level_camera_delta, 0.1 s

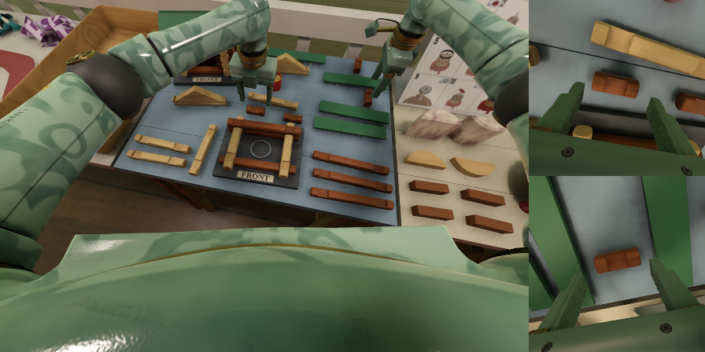R 348 418 485, 0 100 -2, 24 2 97, 71. L -27 422 430, 0 100 0, 97 0 -22, 71. Base. Camera 1323, 0 92 39, 100 0 0

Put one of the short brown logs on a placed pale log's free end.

R504503502501500499500 L500500500501500500500 B500500500
